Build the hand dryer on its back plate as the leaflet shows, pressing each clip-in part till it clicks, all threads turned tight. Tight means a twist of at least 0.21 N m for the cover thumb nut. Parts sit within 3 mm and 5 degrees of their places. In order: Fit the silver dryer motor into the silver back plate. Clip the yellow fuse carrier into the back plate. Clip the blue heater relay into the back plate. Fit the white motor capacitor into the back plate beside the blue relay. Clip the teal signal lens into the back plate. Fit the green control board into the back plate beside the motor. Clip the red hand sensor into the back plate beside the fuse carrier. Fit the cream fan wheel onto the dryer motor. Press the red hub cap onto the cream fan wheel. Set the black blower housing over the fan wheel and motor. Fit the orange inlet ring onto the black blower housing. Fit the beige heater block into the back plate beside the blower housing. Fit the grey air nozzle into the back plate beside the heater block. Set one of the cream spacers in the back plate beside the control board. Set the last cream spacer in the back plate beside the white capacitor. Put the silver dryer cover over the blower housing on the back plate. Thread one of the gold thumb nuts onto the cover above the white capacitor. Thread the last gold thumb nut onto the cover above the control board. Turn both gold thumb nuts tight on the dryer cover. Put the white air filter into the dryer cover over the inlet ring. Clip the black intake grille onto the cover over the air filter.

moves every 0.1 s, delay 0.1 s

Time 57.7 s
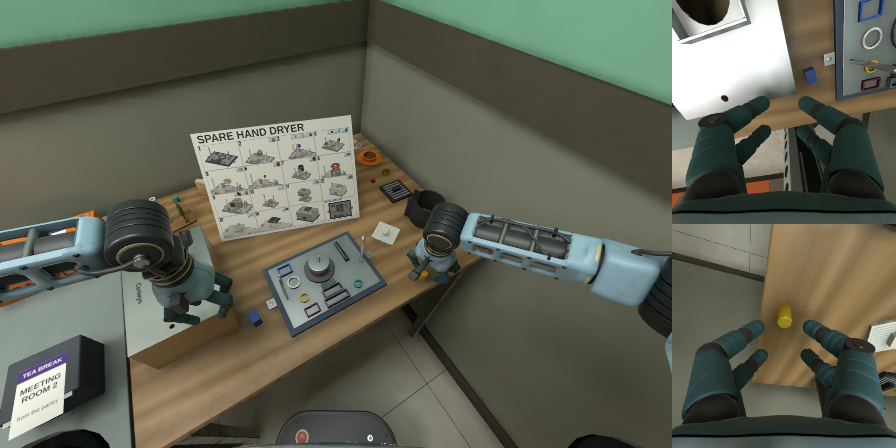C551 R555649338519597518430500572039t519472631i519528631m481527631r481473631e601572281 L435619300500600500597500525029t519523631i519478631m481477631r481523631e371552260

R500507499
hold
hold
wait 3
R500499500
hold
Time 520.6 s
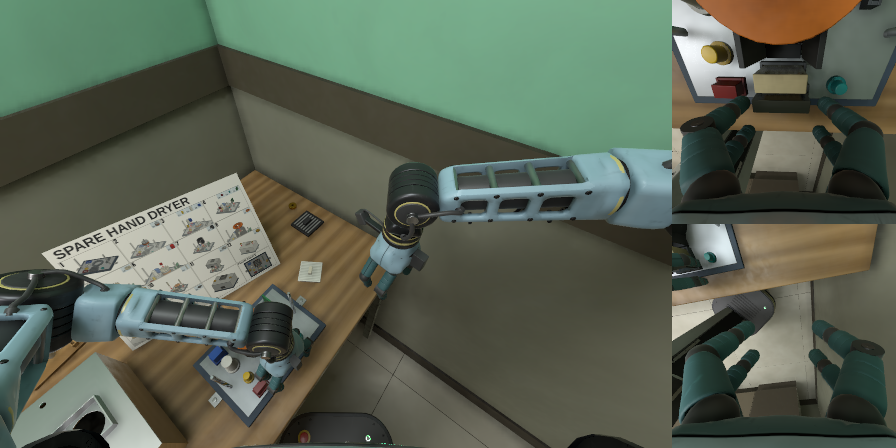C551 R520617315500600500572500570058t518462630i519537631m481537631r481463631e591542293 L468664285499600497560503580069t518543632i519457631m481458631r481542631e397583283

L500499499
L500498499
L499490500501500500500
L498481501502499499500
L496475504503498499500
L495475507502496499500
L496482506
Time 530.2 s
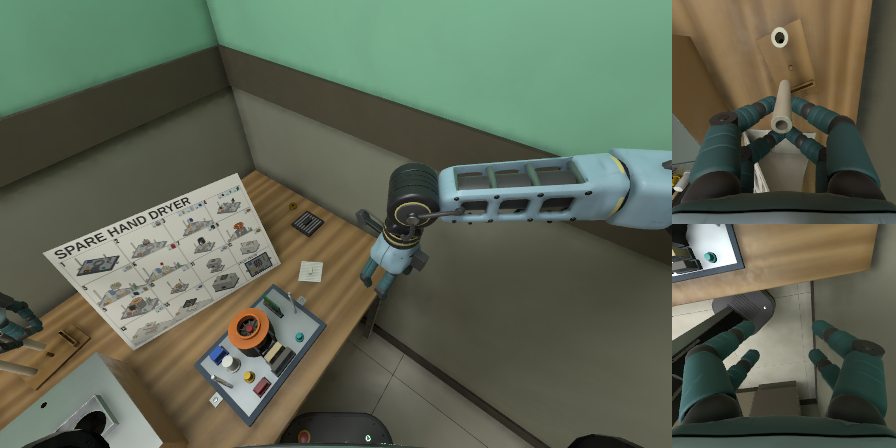C550 R521617315500600500572500570058t518462630i519537631m481537631r481463631e592543293 L334643298500600500435500576009t518512630i519487631m481496628r481507629e368552239

L577475513
L580479512
L582483513
L583487513500501499500
L583489513
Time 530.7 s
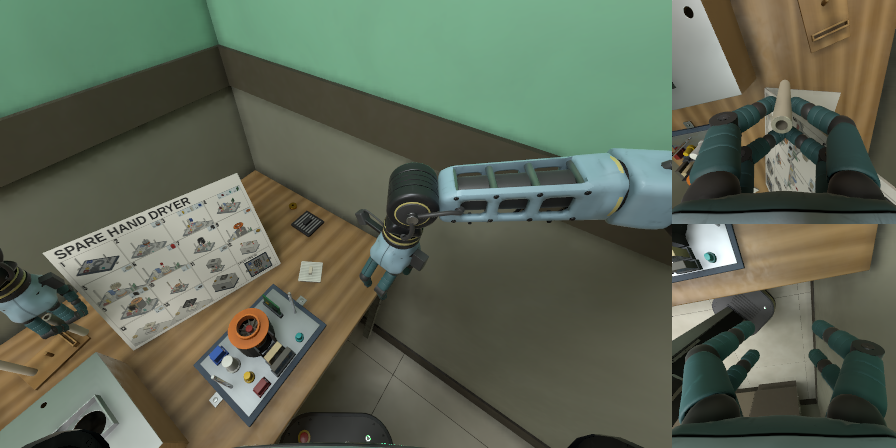C550 R521617315500600500572500570058t518462630i519537631m481537631r481463631e592543293 L364635303499600500436499577009t518512630i519487631m481496628r481507629e368549233

L583490513
L583491513
L584491513500501499500
L584491513
L584491512
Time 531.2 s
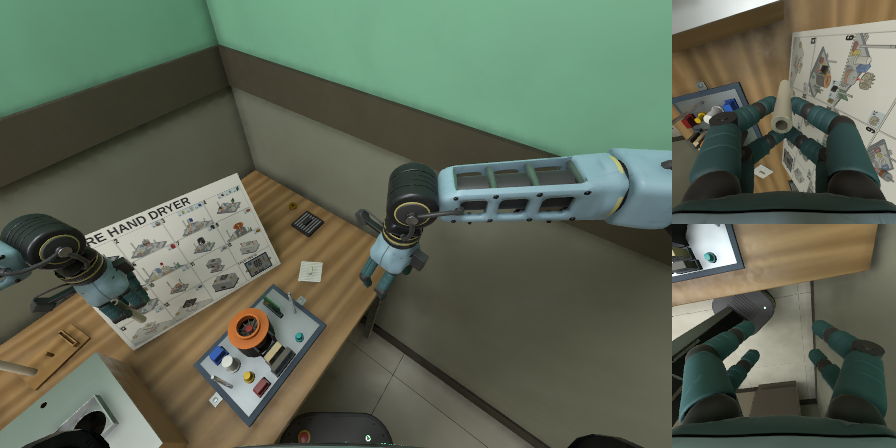C551 R521617315500600500572500570058t518462630i519537631m481537631r481463631e592543293 L396631309499600501437499577009t518512630i519487631m481496628r481507629e368552242

L583491512
L583491512500501499500e514515557
L582491513e520515561
L582490513e527512565
L582490513500501500500
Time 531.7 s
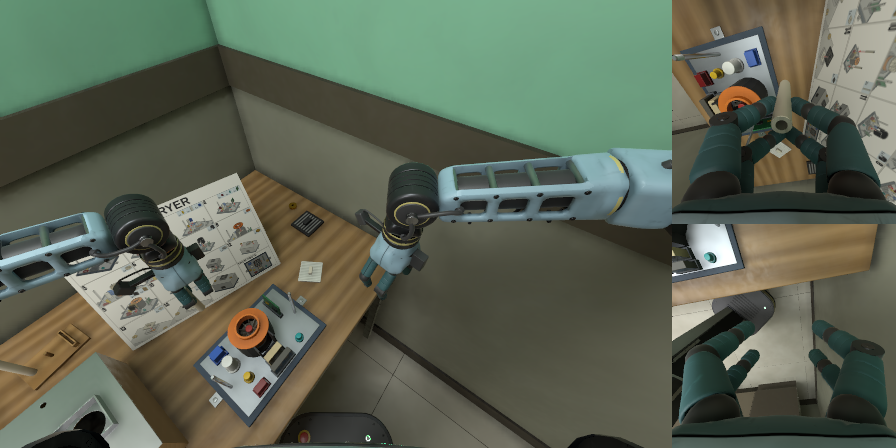C551 R521617315500600500572500570058t518462630i519537631m481537631r481463631e591542293 L429628314499600500437499578009t518512630i519487631m481496628r481507629e373558264

L582490513
L581491513
L579491512
L573493511500501499500
L560499508
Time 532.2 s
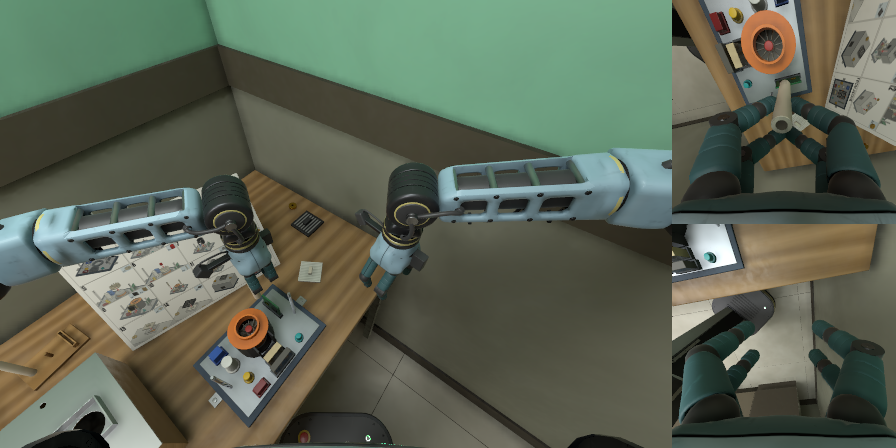C551 R520617315500600500572500570058t518462630i519537631m481537631r481463631e591542293 L460625320499600500438499578009t518512630i519487631m481496628r481507629e391563288

L544505506e536505525
L526507502
hold
hold
L500500499
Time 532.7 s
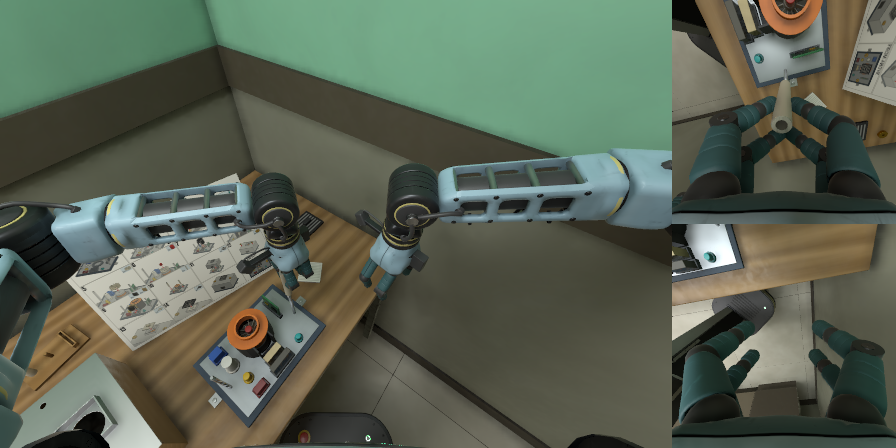C551 R520617314500600500572500570058t518462630i519537631m481537631r481463631e591543293 L472627321500600500438500579009t518512630i519487631m481496628r481507629e401564294

hold
hold
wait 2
L498500499
hold
hold
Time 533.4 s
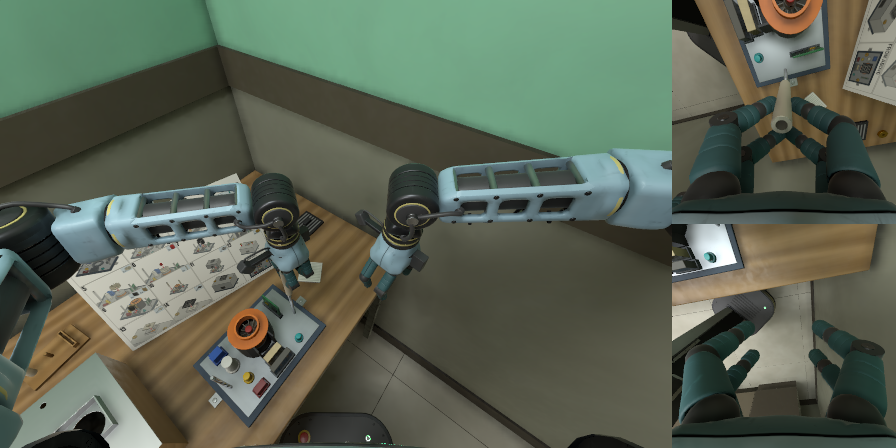C551 R520617315500600500572500570058t518462630i519537631m481537631r481463631e591543293 L471627321500600500438500579009t518512630i519487631m481496628r481507629e400564294

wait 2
L499500500
L498501500499500498500
L497502500498500497500
L498503500
L499504500
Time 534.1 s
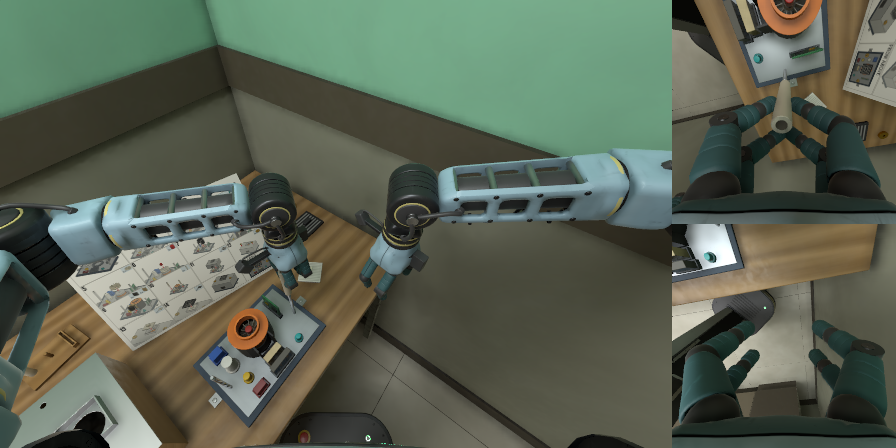C551 R520617315500600500572500570058t518462630i519537631m481537631r481463631e591543293 L471627322502600499438502579009t518512630i519487631m481496628r481507629e399565293

L500505499
L500504499
hold
L500501499
hold
